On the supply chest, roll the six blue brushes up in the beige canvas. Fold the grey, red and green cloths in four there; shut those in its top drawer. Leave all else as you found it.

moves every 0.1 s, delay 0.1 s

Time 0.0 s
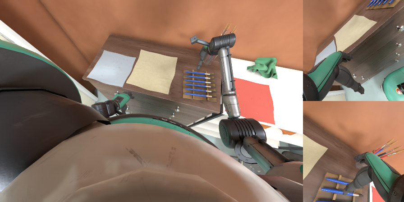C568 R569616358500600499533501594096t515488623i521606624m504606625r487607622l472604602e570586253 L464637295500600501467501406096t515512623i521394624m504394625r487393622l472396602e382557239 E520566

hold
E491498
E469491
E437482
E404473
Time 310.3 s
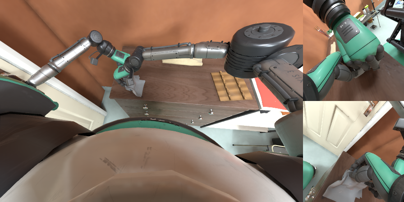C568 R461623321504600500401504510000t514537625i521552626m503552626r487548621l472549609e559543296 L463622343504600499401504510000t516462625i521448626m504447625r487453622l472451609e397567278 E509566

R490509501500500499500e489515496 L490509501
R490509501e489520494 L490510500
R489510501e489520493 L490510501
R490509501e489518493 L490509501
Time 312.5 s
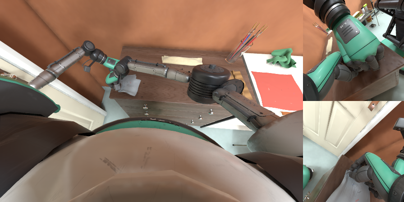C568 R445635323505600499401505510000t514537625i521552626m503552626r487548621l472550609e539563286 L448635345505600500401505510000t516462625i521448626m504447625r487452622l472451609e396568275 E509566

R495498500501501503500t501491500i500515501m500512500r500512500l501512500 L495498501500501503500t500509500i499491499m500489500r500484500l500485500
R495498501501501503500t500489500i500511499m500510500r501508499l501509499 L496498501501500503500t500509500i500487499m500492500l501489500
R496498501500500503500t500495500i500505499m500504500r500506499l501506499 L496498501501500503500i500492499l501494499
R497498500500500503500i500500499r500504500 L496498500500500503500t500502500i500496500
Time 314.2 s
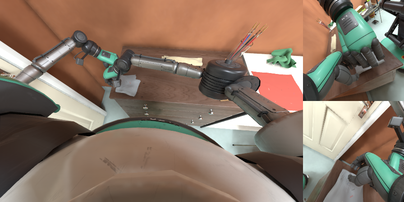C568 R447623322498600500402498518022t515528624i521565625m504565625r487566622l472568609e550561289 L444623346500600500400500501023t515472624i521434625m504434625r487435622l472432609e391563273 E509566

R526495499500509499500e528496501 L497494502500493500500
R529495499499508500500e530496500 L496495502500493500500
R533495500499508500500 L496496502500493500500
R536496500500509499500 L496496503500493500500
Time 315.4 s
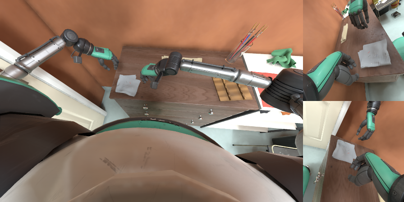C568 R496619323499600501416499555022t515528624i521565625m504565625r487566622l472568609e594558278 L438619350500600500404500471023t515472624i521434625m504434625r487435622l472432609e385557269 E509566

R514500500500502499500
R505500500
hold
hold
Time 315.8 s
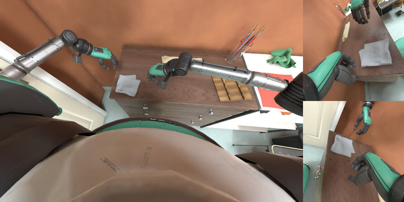C568 R503619323500600501418499558022t515528624i521565625m504565625r487566622l472568609e599556274 L437619351500600500405500468023t515472624i521434625m504434625r487435622l472432609e385557269 E509566

R497500501500502500500t500498500i500502500m500502500r500502500l500502500 L500499500500499500500
R494500502500505500500 L499498501500498500500
R492500503499507500500 L499498503500497500500
R491500504499509500500 L498499504501496500500
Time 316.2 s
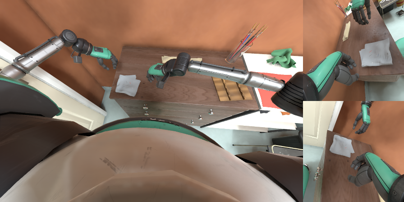C568 R501619324500600500422500563025t515527624i521567625m504567626r487568622l472569609e597558275 L436619351500600500406500465023t515472624i521434625m504434625r487435622l472432609e385557269 E509566

R490501505500510500500 L497499504501495501500
R489501505500511500500 L497498503500494501500
R488502505500511500500 L497498504500494500500
R488502505500512500500 L496498504500494500500
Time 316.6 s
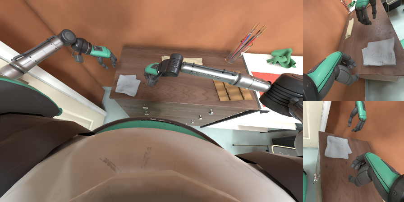C568 R497620326500600499432500573026t515526624i521567625m504567626r487568622l472569609e594561276 L435618353499600500409500458023t515472624i521434625m504434625r487435622l472432609e384556268 E509566

R488502505500512500500 L495498504500495500500
R489502505500511499500 L495498504500495500500
R489503504500511499500 L495498504500494500500
R489503504500512500500e484506505 L495498504500494500500
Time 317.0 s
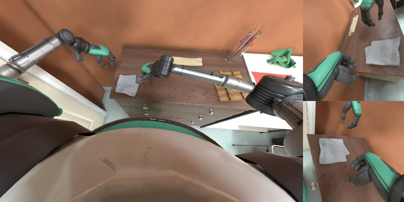C568 R492621328500600499446501584026t515526624i521567625m504567626r487568622l472569609e587565278 L433618355499600500413500451023t515472624i521434625m504434625r487435622l472432609e384555268 E509566

R489503504500512500500 L494498503500494500500
R490503504500511500500 L494498504500494500500
R489503503500511500500 L494497504500494500500
R490503503500512499500 L493497504500494500500
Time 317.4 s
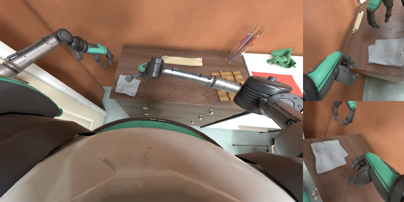C568 R488622330500600498461501592026t515526624i521567625m504567626r487568622l472569609e579568280 L431617356500600500418500443023t515472624i521434625m504434625r487435622l472432609e383554267 E509566

R490503503500512499500 L493498503501493500500
R490504503500511500500 L492498503501493500500
R490505502500511500500 L491498503500493500500
R490506503500512500500 L490497504500493500500
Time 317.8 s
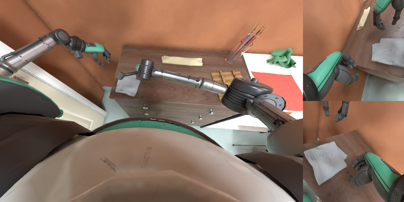C568 R483624331500600498478502598026t515526624i521567625m504567626r487568622l472569609e571571280 L427616358500600501424500435023t515472624i521434625m504434625r487435622l472432609e382553266 E509566

R490506503501512500500 L490497504500492500500
R490506502500511500500 L489498504500492500500
R491506502500510500500 L490498503500493500500
R493506502500510500500e483501501 L490498503500494501500
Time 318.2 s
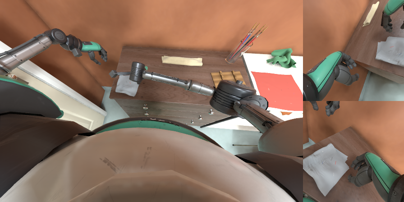C568 R479627332500600498496502600026t515526624i521567625m504567626r487568622l472569609e562573280 L423615360500600501432500427023t515472624i521434625m504434625r487435622l472432609e380551265 E509566

R494505501500509500500 L491498503500495501500
R495504501500507500500 L492498502500495500500
R495503501500506500500 L494499501500496500500
R496502501500505500500 L496499501500497500500
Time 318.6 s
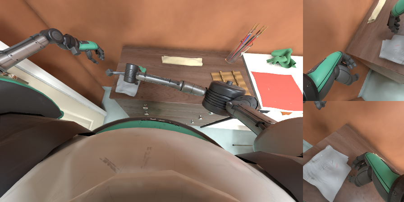C568 R476629333499600498508502600026t515526624i521567625m504567626r487568622l472569609e556574280 L419614361500600500438500421023t515472624i521434625m504434625r487435622l472432609e380549264 E509566

L498499501
hold
R501500500
hold
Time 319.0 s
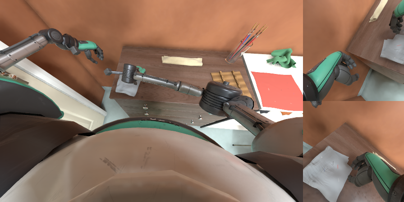C568 R475630333499600498511502599026t515526624i521567625m504567626r487568622l472569609e554574280 L418614361500600500440500420023t515472624i521434625m504434625r487435622l472432609e379549264 E509566

R500501500
R499505500501500499500
R499508500
R499510500
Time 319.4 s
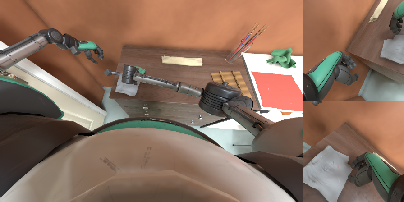C568 R475631333500600498511502599026t515526624i521567625m504567626r487568622l472569609e553575280 L418614361500600500440500420023t515472624i521434625m504434625r487435622l472432609e379549264 E509566

R499511501
R499511501
R498509500
R499505500
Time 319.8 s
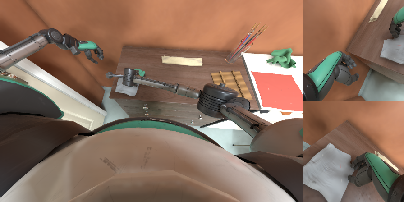C568 R475636334500600498511502599026t515526624i521567625m504567626r487568622l472569609e552576279 L418614361500600500440500420023t515472624i521434625m504434625r487435622l472432609e379549264 E509566

R500502500
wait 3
R500501500
R500502500
Ri500500501
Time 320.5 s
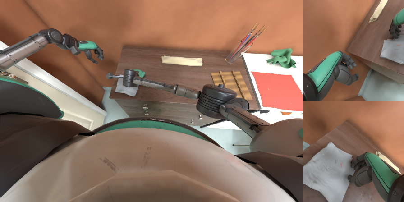C568 R474637334500600499511501599026t515526624i521567625m504567625r487568622l472569609e551576278 L418614361500600500440500420023t515472624i521434625m504434625r487435622l472432609e379549264 E509566

hold
R500503500
hold
hold
R501502499i500502500m500501500
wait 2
Rt501500501
hold
Rt500502500i500498500m500498500r500497500l500497500
R500503500t500506500i500495500m500495500r500495500l500495500
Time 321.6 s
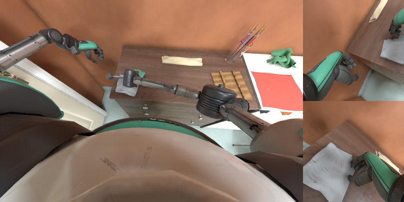C568 R474637334500600499511501599025t515527625i521567625m504568625r487568622l472569609e551576278 L418614361500600500440500420023t515472624i521434625m504434625r487435622l472432609e379549264 E509566

Rr500495500l500495500
Rt500506500i500494500m500495500r500495500l500495500
Rt500506499i500494500m500495500r500495500l500495500
Rt500507499i500494500m500495500r500495500l500495500
